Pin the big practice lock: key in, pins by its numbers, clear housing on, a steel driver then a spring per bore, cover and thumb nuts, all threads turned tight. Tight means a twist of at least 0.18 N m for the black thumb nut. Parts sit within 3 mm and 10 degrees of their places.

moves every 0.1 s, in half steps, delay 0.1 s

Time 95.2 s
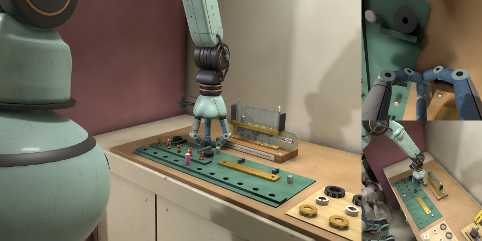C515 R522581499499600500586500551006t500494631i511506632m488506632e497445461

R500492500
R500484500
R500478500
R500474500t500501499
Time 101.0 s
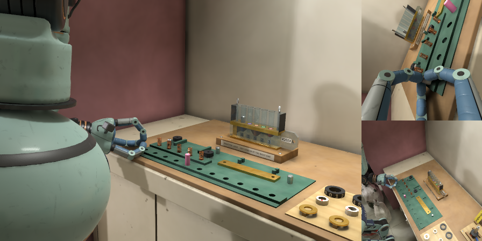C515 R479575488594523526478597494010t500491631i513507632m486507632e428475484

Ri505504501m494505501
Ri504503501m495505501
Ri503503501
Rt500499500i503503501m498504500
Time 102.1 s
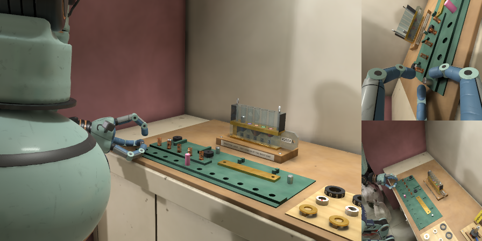C515 R478574488594523526477597494034t500478633i523512633m477513633e428474484

R478480492i497498500
R494462484496508502500i494496499m503497500
R512446476490518506500m505496500
R527444462486528512500m505496500
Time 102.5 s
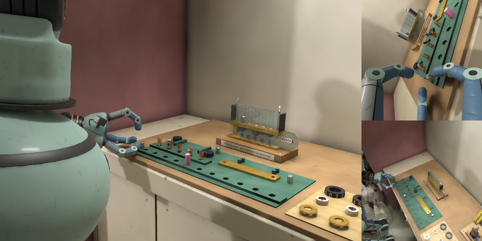C515 R475569486594524524477597493040t500476632i525515634m474516632e424469483

R531454451484536516500
R527462440482542522500i499499500
R521466436482546528500
R511472440485548532500
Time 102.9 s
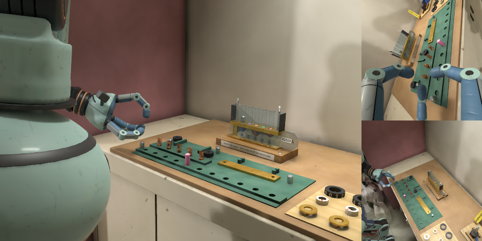C515 R481558473592539493461591489033t500476632i521513633m479513632e436446478

R503476444489546536500
R491482454493544540500
R483486464499544540500
R474490480505544542500
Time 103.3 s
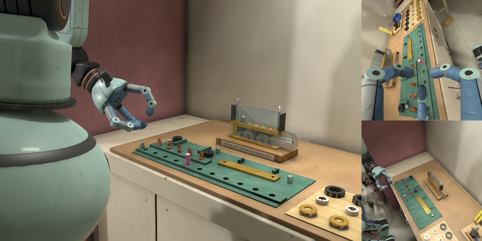C515 R480554461571560463435576500033t500476632i521512633m479513632e448430469

R472496494511542544500
R472500512519538542500
R474504528525536538500
R479510544531534537500
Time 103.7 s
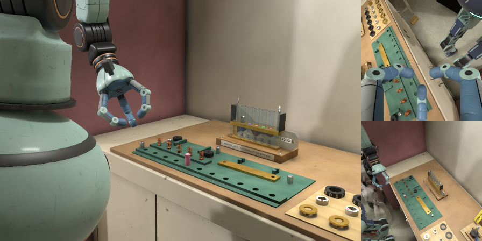C515 R473554460536581455419552528033t500476632i521512633m479513632e458420460

R487516556537532533500
R501520564540528527500
R511526568540526521500
R521532568540522515500
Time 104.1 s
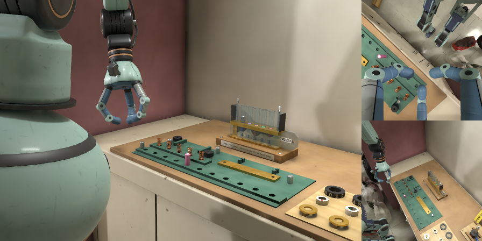C515 R471558473508596474420522556033t500476632i521512633m479513632e466418456

R525540560536518509500
R525550546528514504500
R519556532520510502500
R512538516512504500500
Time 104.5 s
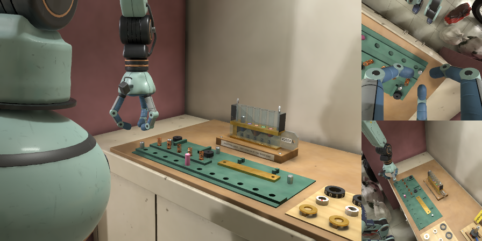C515 R475567486500600496428502569033t500476632i521512633m479513632e473425460

hold
hold
hold
R500512500500508500500t500504500i496497500m504497500
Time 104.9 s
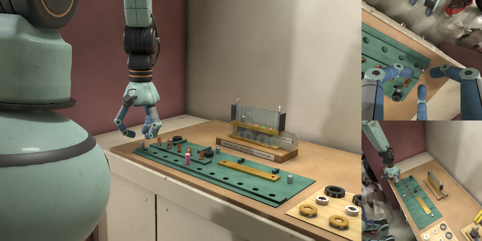C515 R476571487500600500428500570033t500476632i521512633m479513632e473426460

R500524500498516500500
R500528500498514498500t500504500i495497500m504497500
R500526500500508498500t500503500i495498500m504498500
R498520500t500503500i495498500m504498500
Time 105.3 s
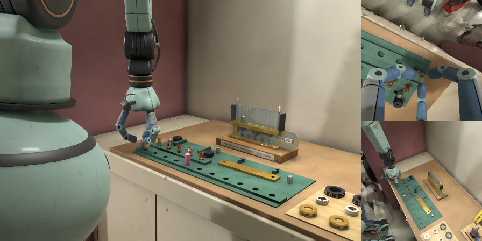C515 R476575487500600499434501576023t500480632i517509633m483510632e474430464

R500512500t500503500i495497500m504498500
R500506500t500504500i495497500m504498500
Rt500504500i495497500m504498500
Rt500504500i495497500m504497500
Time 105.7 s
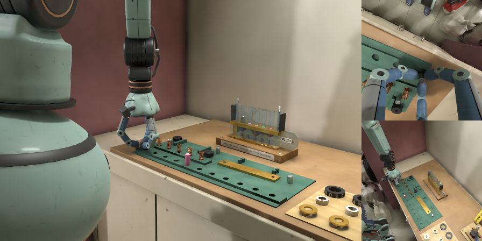C515 R476578487500600500435501576013t500484632i511506633m487507633e474432465

Rt500504500i495497499m504497500
Rt500500499i498499498m501499499
Rt500502498i496497496m504498497
R502498500t500505496i493496493m507496494
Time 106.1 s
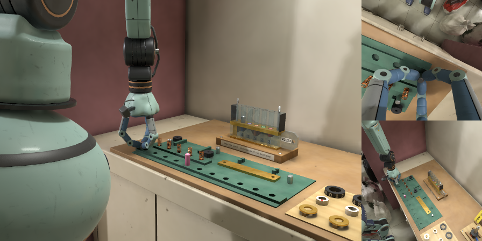C515 R476578487500600500435501576009t500486633i509505633m489506633e474432465

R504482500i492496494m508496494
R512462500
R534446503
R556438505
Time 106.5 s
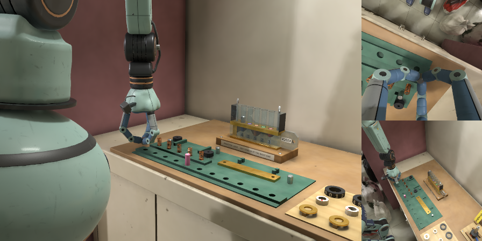C515 R478572488500600500435501576007t500487632i508505632m490506632e475426460

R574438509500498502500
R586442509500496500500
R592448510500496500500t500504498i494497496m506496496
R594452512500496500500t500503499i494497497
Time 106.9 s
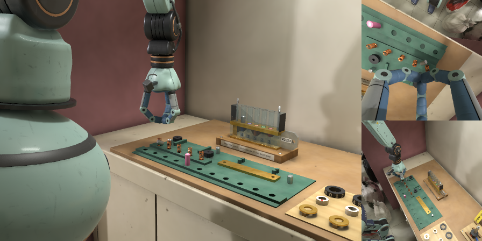C515 R495559489500600500434500575000t500490630i505502630m493504630e481420451

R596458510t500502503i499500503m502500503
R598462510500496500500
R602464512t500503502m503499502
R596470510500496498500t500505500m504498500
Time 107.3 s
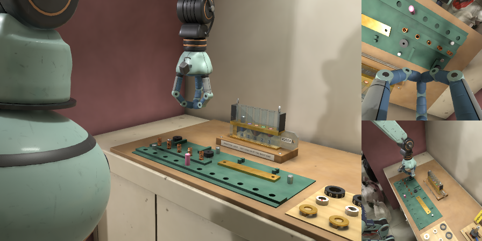C515 R516550492499600500432499573000t500491633i506503633m492504634e488420446

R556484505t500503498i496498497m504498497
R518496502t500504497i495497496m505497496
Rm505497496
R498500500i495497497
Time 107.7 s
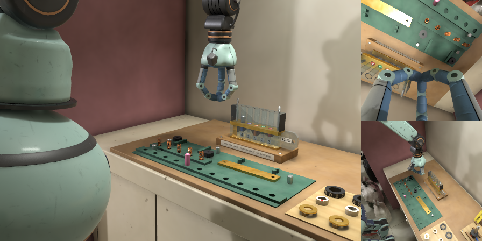C515 R526546493500600500431500572000t500492634i506503633m493504634e490421446

R496502500t500503498i496498498m504498497
R484510502500496500500t500496499i503502499m498501498
R464522501500488500500t500488500i511507499m490506499
R446532503500476500500t500485500i515509500m486508499
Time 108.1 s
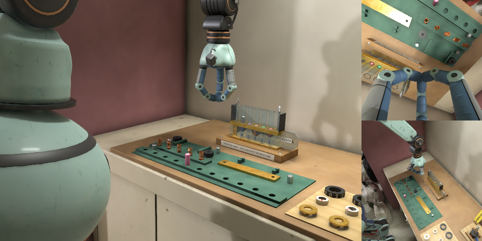C515 R524548493500600500429500570002t500490633i507504633m492504633e489421447

R434540503500466500500t500488499i513507500
R428544503500462500500t500494499
R424544503500460502500
R424544503500460502500m499501500
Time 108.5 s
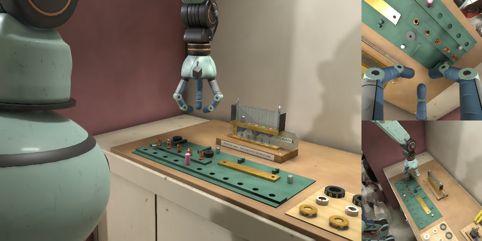C515 R510557494500600500414500551032t500476632i521512632m479511633e485423452

R424546501500460500500
R428542503500462500500
R436538503500466502500
R452530501502478502500
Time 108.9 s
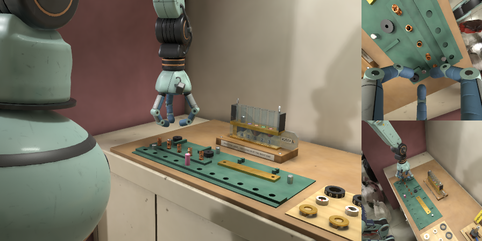C515 R494566494500600500403500523033t500476632i521512632m479512633e480427458

R468520501502490500500
R484508500500498500500
hold
hold
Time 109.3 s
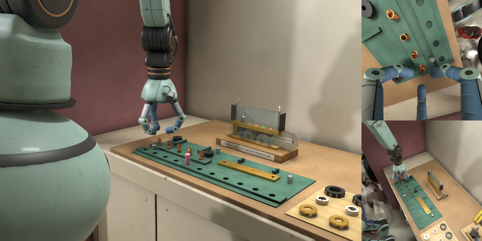C515 R488570494500600500401500516033t500476632i521512632m479512633e478428460

R502500500
hold
Rt500504500i497499500m503498500
R500510500t500505500i496498500m504498500
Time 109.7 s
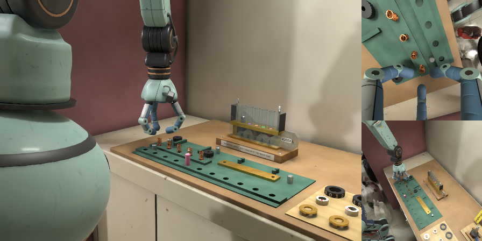C515 R488570494500600500401500516032t500476632i521512632m479512633e478428460

R500520500t500505500i496498500m504498500
R500526500t500504500i496498500m504497500
R500526500t500503500i496498500m504497500
R500522502t500503500i496498500m504497500
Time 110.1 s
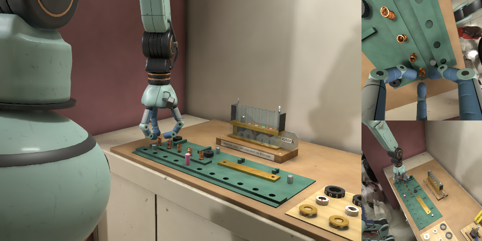C515 R488574494500600500401500516022t500482632i517510633m484509633e479431462

R500516500t500503500i496497500m505498500
R500508500t500504500i496497500m505498500
Rt500504500i496497500m505498500
Rt500504500i496498500m505497500
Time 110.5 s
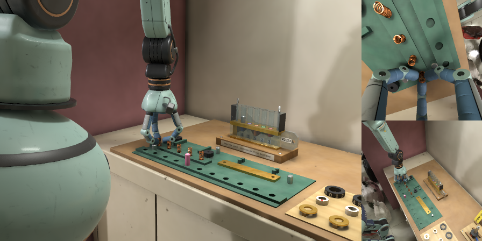C515 R488577494500600500401500517010t500486633i512506633m490506633e480434464

Rt500499500i499500500m501499500
Rt500501498i497498497m503498497
Rt500504497i494497495m506496495
R500498500t500506496i492496494m508496493
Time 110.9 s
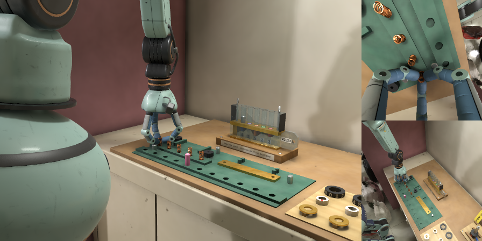C515 R488577494500600500401500516008t500487632i511506632m491505632e480434464

R500482500
R502460500m507496495
R516436502500508500500i493496495
R536420503500518500500
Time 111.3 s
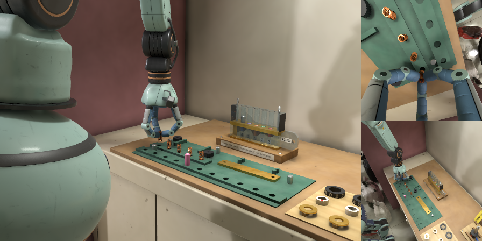C515 R489569495500600500402500519007t500488631i510506632m491505632e479428460

R556420505500524500500
R572426507500528500500
R582436507500528500500
R590442509500528500500
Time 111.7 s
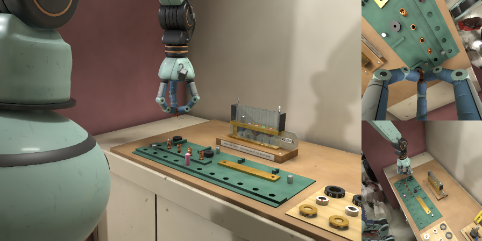C515 R504552496500600501407500538007t500488631i510506632m491505632e482420450

R596450510498528500500
R600456510498530498500
R600466508500530498500
R602474508500528498500
